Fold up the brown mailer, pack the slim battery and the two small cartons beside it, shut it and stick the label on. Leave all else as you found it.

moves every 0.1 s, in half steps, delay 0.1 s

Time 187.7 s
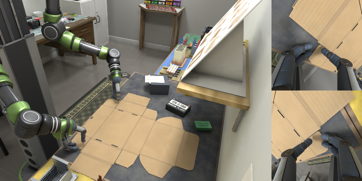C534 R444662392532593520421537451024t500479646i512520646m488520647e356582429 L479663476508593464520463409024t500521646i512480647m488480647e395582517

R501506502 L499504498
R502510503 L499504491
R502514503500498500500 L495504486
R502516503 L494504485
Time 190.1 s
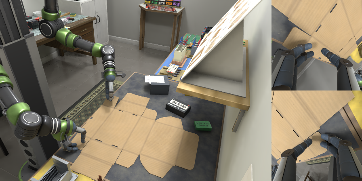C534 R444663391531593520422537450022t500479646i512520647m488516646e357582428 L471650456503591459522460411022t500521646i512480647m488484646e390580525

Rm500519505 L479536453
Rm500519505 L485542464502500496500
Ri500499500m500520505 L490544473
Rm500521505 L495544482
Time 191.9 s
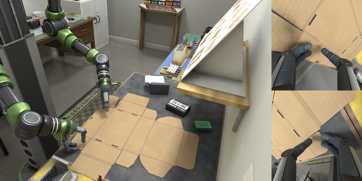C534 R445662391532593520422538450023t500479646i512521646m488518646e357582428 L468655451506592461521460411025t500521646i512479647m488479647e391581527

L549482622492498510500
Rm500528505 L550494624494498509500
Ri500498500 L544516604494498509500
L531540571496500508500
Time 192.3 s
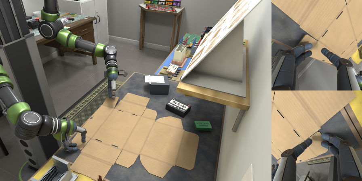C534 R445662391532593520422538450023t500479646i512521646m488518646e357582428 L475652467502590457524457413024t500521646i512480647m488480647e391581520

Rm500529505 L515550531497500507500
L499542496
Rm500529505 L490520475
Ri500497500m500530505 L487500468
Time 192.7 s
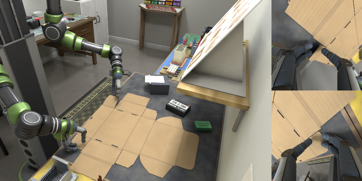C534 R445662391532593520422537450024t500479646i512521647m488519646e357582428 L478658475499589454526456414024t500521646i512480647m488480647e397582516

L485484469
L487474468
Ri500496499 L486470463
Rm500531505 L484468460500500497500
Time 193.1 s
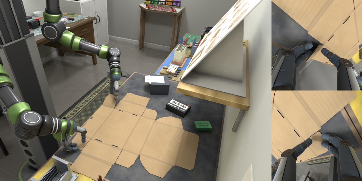C534 R445662391532593520422538450024t500479646i512521647m488519646e357582428 L476656469499589455526457414024t500521646i512480647m488480647e395582518

L483472455502500496500m500500499
L480476451504500495500
Ri500495498m500532504 L476486446507502493500m500501499
L475494440511502488500
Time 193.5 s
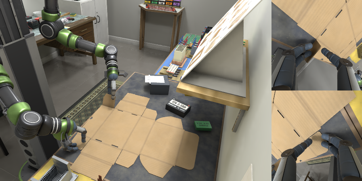C534 R445662391532593520422538450024t500479646i512521647m488519646e357582428 L473651462500590456525458413025t500521646i512480647m488479647e391581522

L473506438511502485500
L473520441510500486500m500502500
Rm500533504 L478530447506500491500
Ri500494498 L483540458m500503500
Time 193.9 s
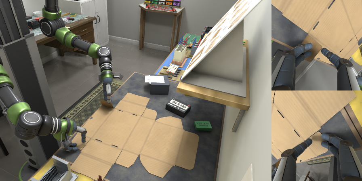C534 R445662391532593520422538450024t500479646i512521647m488519646e357582428 L469651452506592462521462410025t500521646i512480647m488479647e390580529

L490542468
L491544477
L494546485
L498548490
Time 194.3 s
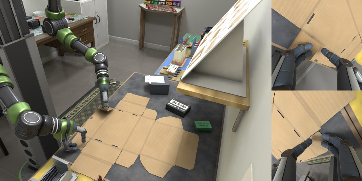C534 R445662391532593520422538450024t500479646i512521647m488519646e357582428 L466657446508593463521462410024t500521646i512480647m488481647e394581531

Rm500534504 L498542494
Ri500493498
L500524500i500498501m500497502
Lm500495503
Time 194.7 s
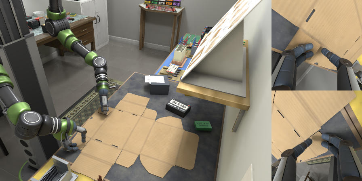C534 R445662391532593520422538450024t500479646i512521647m488519646e358582428 L466661445509593463521462410020t500521646i512483645m488485644e396581530

Li500495502m500493503
Ri500492498m500534504 Li500494503m500491504
R499514506 Li500493503m500490505
R501506504m500535504 Lm500489505
R500496500500498500500 Li500492504m500488506
R494494485i500491497 Li500492504m500487506
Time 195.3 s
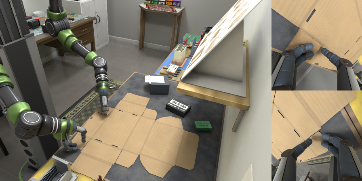C534 R445662391532593520422538450024t500479646i512521647m488519647e358582428 L466661445508593463521463410020t500521646i512483645m488485644e396581530

R488500469i500495498m500532502 Li500491504m500486506
R488512469i500503501m500526501 Lm500485506
R495520482i500506502m500513500 Li500491504m500484506
R502522496498498501500m500510500 Li500490504m500483506
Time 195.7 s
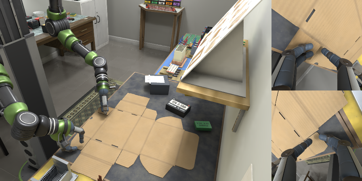C534 R443660388532593521422538450028t500479646i512515645m488534650e359582428 L466661445508593463521462410021t500521646i512482646m488484645e396581530

R506520505m500509501 Lm500483506
R512516514m500508501 Lm500482506
R513516518m500506501 Li500490503
R513516518m500503501 Li500490503m500481505
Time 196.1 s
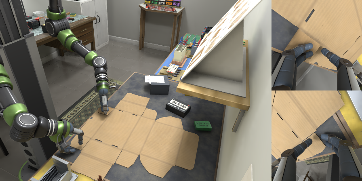C534 R443661388531593520422537449029t500479646i512519647m488532648e359582428 L466660444508593463521462410022t500521646i512481647m488483645e396581530

R509516516m500498502 Li500490503m500481505
R506510513m500494502 Lm500480505
R505504511m500491502
R507494510504500499500m500492501 Lm500480506
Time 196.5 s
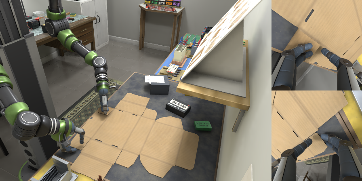C534 R443661389530593520422536449029t500479646i512519647m488532648e358582428 L466660444508593463521462410023t500521646i512480647m488482646e396581530

R507484507504500502500m500492500 Lm500479506
R509474509504500502500m500492498
R508468511506502501500m500489497 Lm500478506
R510464518510502498500m500488496
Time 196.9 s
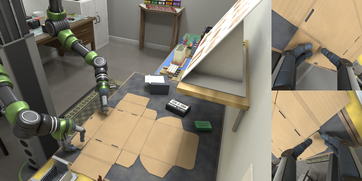C534 R444659390530593521422536449028t500479646i512519647m488529650e358582428 L466660444508593463521463410023t500521646i512480647m488482646e396581530

R511462522514502495500m500486496 Li500490502m500477505
R514464530518502495500m500484495
R515468536520502493500m500481495 Lm500476505
R519476545518502495500m500480495 Li500491502
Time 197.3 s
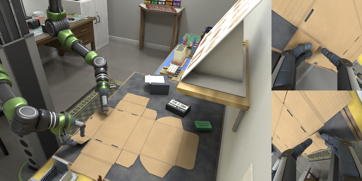C534 R445652392531591526422540452028t500479646i512519647m488530648e357582429 L466660444508593463521463410024t500521646i512479647m488481646e396581530

R524488554m500479495
R529502565504502499500m500479496 Li500492502
R533514572495500503500m500490499 Lm500476505
R531510571486500505500m500505502 Li500492502
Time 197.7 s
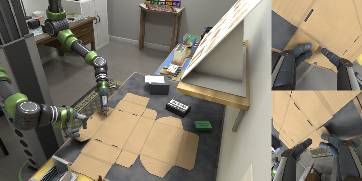C534 R447649399533589532423544455019t500479646i512519647m488511643e354581429 L466660444508593463521462410024t500521646i512479647m488481646e396581530

R528510571482500503500m500511504
R526516568483500500500m500511503 Lm500474506
R525524563484500499500
R522534553 Lm500473506
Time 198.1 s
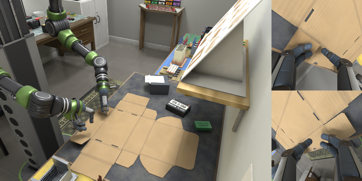C534 R452650410531592524422539451022t500479646i512519647m488517646e348580426 L466660444508593463521462410024t500521646i512480646m488482646e396581530

R520542542
R515544531
R512542524 L498526504i500492503m500472506
R510536518 L499518506
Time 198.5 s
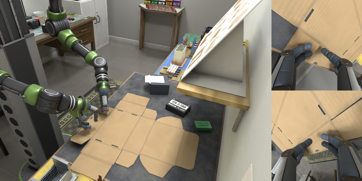C534 R454656417531593520422537449023t500479646i512519647m488520646e347580422 L466660444508593463521462410024t500521646i512479647m488482646e396581530

R508528511 L499508506
R506518508 L500502510i500493502m500472505
R503508505 L501498512i500495501
R500486500 L502490516i500498500m500474503
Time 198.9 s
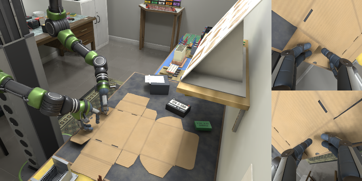C534 R456660418531593520422537450023t500479646i512519647m488520646e349581421 L466659444508593463521462410027t500521646i512475649m488479648e396581530

R499460491 L508476519i500504499m500478502
R503432476 L519450523i500506498m500485500
R507412461 L534424527i500506498m500495499
R514418446 L549422534m500502500
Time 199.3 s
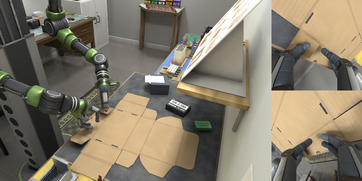C534 R456654416531593521422538450023t500479646i512519647m488520646e348581422 L468654446508593463521462410037t500521646i512477648m488456651e393581530

R519432433 L560436541m500518497
R531450415 L582452543m500522497
R545460400 L602462543m500519496
R560482391 L619482536
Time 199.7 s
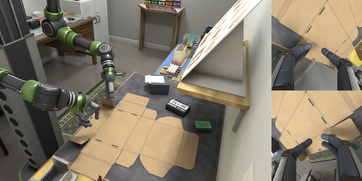C534 R458643407532593521422538450023t500479646i512519647m488520646e351581424 L476643451508592463521462410029t500521646i512480647m488470649e393581527

R577502390 L629504527
R583522392 L632522514
R589530393 L634532506
R589536398 L633536502
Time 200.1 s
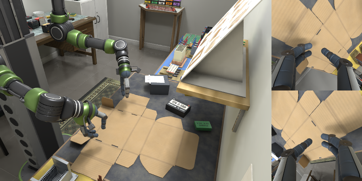C534 R469642389531593521422538450023t500479646i512519647m488520646e367584418 L495642455508592463521462410025t500521646i512480647m488479647e407584519

R589540401 L630542501
R587554415 L621556495
R583570430 L608570490
R568576454 L580574485
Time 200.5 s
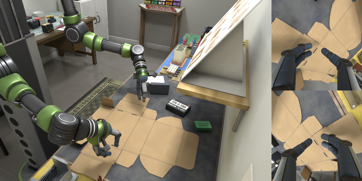C534 R485650371531593521422538450023t500479646i512519647m488520646e390581401 L519650454508592463521462410025t500521646i512480647m488479647e434582512

R552572476 L555570484
R527550493 L529550489
R511526502
L501512502
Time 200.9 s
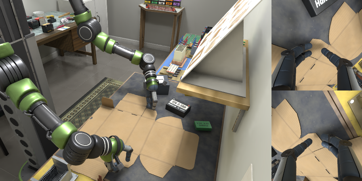C534 R493660366531593521422537450023t500479646i512519647m488520646e400577395 L528659451508593463521462410025t500521646i512480647m488479647e444578510

hold
hold
hold
L501504502
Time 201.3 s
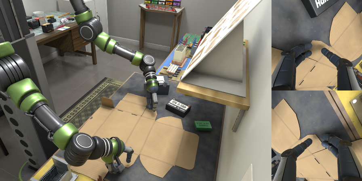C534 R494661366531593521422537450023t500479646i512519647m488520646e401577394 L528660451508593463521462410025t500521646i512480647m488479647e446578509

hold
L501504502
hold
hold
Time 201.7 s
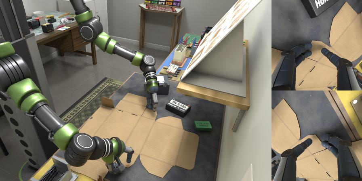C534 R494661366531593521422537450023t500479646i512519647m488520646e401577394 L528660451508593463521462410025t500521646i512480647m488479647e446578509

L501502502
hold
hold
hold
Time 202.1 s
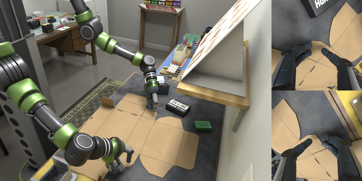C534 R494661366531593521422537450023t500479646i512519647m488520646e401577394 L528660451508593463521462410025t500521646i512480647m488479647e446578509

R500506503 L500510503
R499512506 L500518503
R501514509 L500524503
R503508515 L500524503
R507504520 L500520503
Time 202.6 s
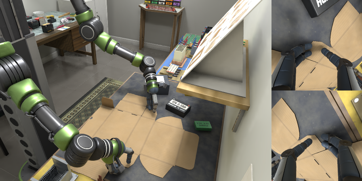C534 R494663367531593521422537450023t500479646i512519647m488520646e401576394 L528662451508593463521462410024t500521646i512480646m488480646e447577509

R506502523i500501500 L500518503
R505502518 Li500497502m500497502
Li500496502
R502498513m500496500 Li500495503m500496503
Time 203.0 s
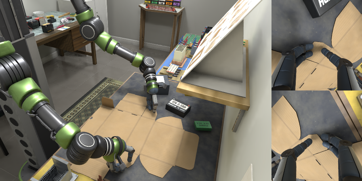C534 R495662368531593520422537449025t500479646i512520646m488523646e402576394 L528663451508593463521462410021t500521646i512483645m488483645e448577509

R499492513m500495500 Lm500495503
R499484513m500494500 Li500494503m500494503
R501478512502500499500m500492499 Li500493503m500493503
R502470513503500498500m500490498 Li500492503
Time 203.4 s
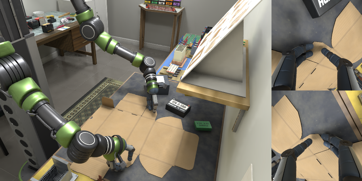C534 R495661369531593520422537449027t500479646i512520646m488526648e401577395 L528663451508593463521463410021t500521646i512483645m488483645e448577509

R502466516505500494500m500488498 Lm500492503
R502462520509500489500m500487497 Li500491504
R502466520513500484500m500486497 Lm500491504
R500484510m500484496 Li500490504
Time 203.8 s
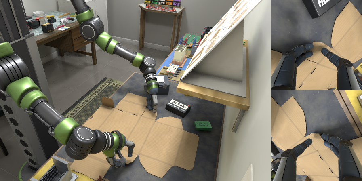C534 R495655370535591522424541450027t500479646i512520646m488526648e397578397 L528663451508593463521463410022t500521646i512482646m488482646e448577509

R494510495m500484496 Lm500491504
R492538481m500485496 Li500490503m500490503
R489554478
R497546492m500492498 Li500489503
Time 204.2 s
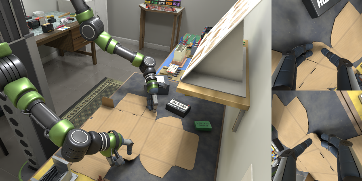C534 R494655369538589525426546451022t500479646i512520646m488517646e398578396 L528662451508593463521462410022t500521646i512482646m488482646e449577509

R504528512m500495499 Lm500489503
R511498529500500497500m500497499 Li500489503
R513476542502500496500m500496499 Li500489503m500489503
R514462551504500495500m500493499 Li500489503m500489503
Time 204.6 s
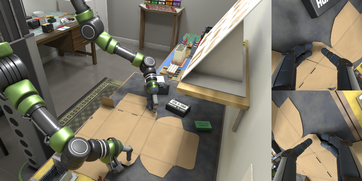C534 R494660368539589525426547451023t500479646i512520646m488519646e400577394 L528662451508593463521463410023t500521646i512481646m488481646e448577509

R517456559507500495500m500489498
R519460565m500484497
R521466568506502498500m500479495
R524476569503502500500m500478495
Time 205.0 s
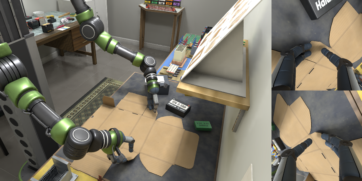C534 R496653374541588526428548451029t500479646i512520646m488530648e396579398 L529662451509593464520463409026t500521646i512478647m488478647e449577509

R523488572499502506500m500480496 Lm500492503
R529502575495502511500m500489499 Li500493503m500493503
R531504571493502515500m500497500
R530514567490500514500m500501501 Li500492503
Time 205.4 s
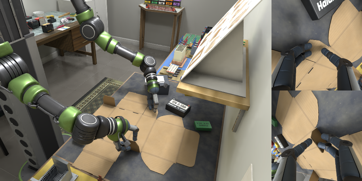C534 R500650384538589525426546451018t500479646i512520646m488509643e395580403 L529662452508593464521463410025t500521646i512479647m488480647e449577509

R525526560492500513500m500503501
R521538551m500505502
R517542542t500502499m500507502
R512546531m500509503 Lm500492502
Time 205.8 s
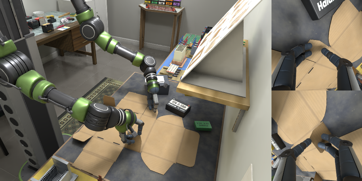C534 R504652394532592521423538449021t500477646i512520646m488510644e398579405 L529662452509593464521463410025t500521646i512480647m488480647e448577509

R509544523t500503499m500509503 Li500492502
R507544517m500508502
R506542513m500507502
R503532508t500499500
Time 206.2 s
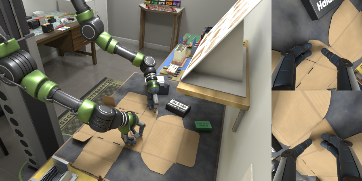C534 R506659398531593521423538449023t500479645i512520646m488518646e402578405 L529662452509593464521463409025t500521646i512479647m488479646e448577509

Rt500499500 Li500494503
Rm500506502
Rm500507503 Lm500494503
Ri500502501m500508504
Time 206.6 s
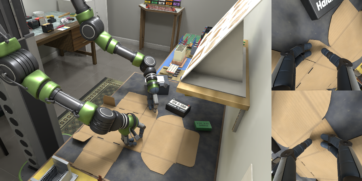C534 R506661398531593521423538449022t500479645i512519646m488517644e404577404 L529662452509593464520463409026t500521646i512479647m488479646e449577508

Rm500509504
Ri500503502m500510505 L493516497i500495503
L493504497i500495502m500494502
Rm500511505 L500500514
Ri500503502m500511505 L514500544m500495502
Rm500512505 L524504559i500496501m500496501
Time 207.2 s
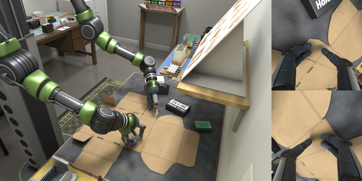C534 R506661398531593521422537449022t500479645i512519646m488517645e403578405 L528661451508593464520463409026t500521646i512478648m488478648e448577509

Ri500504502m500513505 L523512547i500498500m500498501
L513518522i500502499m500499500
Rm500514505 L504516502i500504498m500502499
L498512490i500504499m500502499
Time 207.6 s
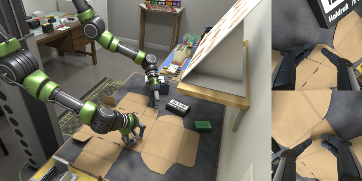C534 R506661398531593521422537449023t500479645i512519646m488518645e403578405 L531662458508592463521462410028t500521646i512476648m488477648e451576511

Rm500514505 L496510483i500503499m500502499
Rm500515505 L496508483
hold
L497506492m500504499
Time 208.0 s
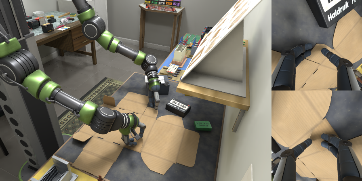C534 R506661398531593521422537449024t500479645i512520647m488518646e404578405 L531662457508593463521462410026t500521646i512480647m488477647e451576510

Ri500503501m500515505 L497500495
Rm500516505 L495492493m500506499
L495484493m500508499
L495476493497500500500m500510498
